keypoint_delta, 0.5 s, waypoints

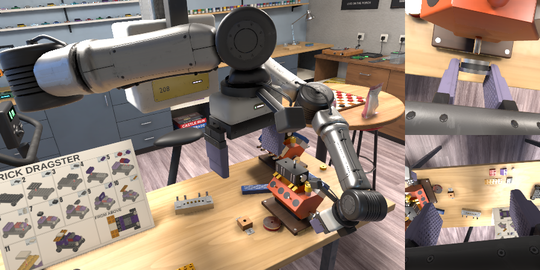R 51 213 365, 0 100 0, -86 0 -52, 94. L 299 593 592, -24 81 53, 91 0 41, 35. Base. Camera 645, -4 43 90, 100 8 0

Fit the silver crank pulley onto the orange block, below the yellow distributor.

R500500500 L497500507467500486532500515
